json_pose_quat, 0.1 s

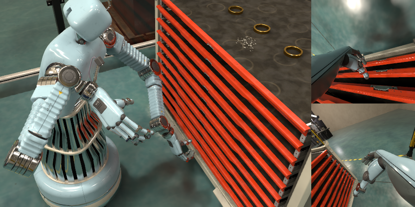R 525 -264 952, 42 71 -57, 73 -64 -25, 108, tips 16 23 126, 25 155 127, 7 155 127, -11 156 122, -28 156 103. L 587 186 363, 63 75 -21, -23 43 87, 38, tips 16 -62 127, 25 -116 128, 6 -116 127, -11 -117 122, -27 -120 106. Camera 862 -970 1700, -28 70 -66, 93 36 -1
{"right": {"position": [0.525, -0.264, 0.952], "rotation": [0.289, -0.827, -0.314, -0.366], "gripper": 0.108, "thumb": [0.016, 0.023, 0.126], "index": [0.025, 0.155, 0.127], "middle": [0.007, 0.155, 0.127], "ring": [-0.011, 0.156, 0.122], "little": [-0.028, 0.156, 0.103]}, "left": {"position": [0.587, 0.186, 0.363], "rotation": [0.345, 0.087, 0.773, 0.525], "gripper": 0.038, "thumb": [0.016, -0.062, 0.127], "index": [0.025, -0.116, 0.128], "middle": [0.006, -0.116, 0.127], "ring": [-0.011, -0.117, 0.122], "little": [-0.027, -0.120, 0.106]}}

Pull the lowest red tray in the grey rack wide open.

{"right": {"position": [0.525, -0.263, 0.932], "rotation": [0.289, -0.827, -0.315, -0.365]}, "left": {"position": [0.588, 0.186, 0.344], "rotation": [0.346, 0.086, 0.773, 0.525], "index": [0.025, -0.117, 0.128]}}
